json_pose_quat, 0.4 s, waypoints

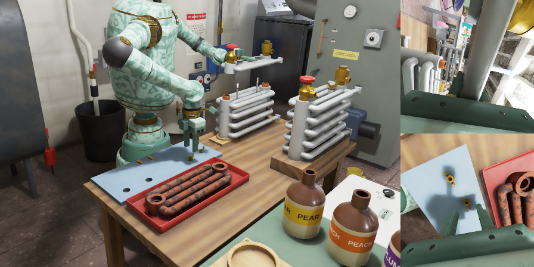R 287 -425 76, -1 0 -100, 68 -73 0, 42. L 525 95 282, 78 -63 2, 0 2 100, 23. Base. Camera 413 -1514 631, -8 91 -42, 100 9 2
{"right": {"position": [0.287, -0.425, 0.076], "rotation": [0.000, -0.931, -0.364, 0.003], "gripper": 0.042}, "left": {"position": [0.525, 0.095, 0.282], "rotation": [0.645, 0.632, 0.305, 0.303], "gripper": 0.023}, "base": [0.000, 0.000, 0.000]}

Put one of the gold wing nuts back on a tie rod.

{"right": {"position": [0.285, -0.425, 0.076], "rotation": [0.000, -0.931, -0.364, 0.002]}, "left": {"position": [0.518, -0.068, 0.299], "rotation": [0.658, 0.628, 0.285, 0.302], "gripper": 0.000}, "base": [0.000, 0.000, -0.001]}
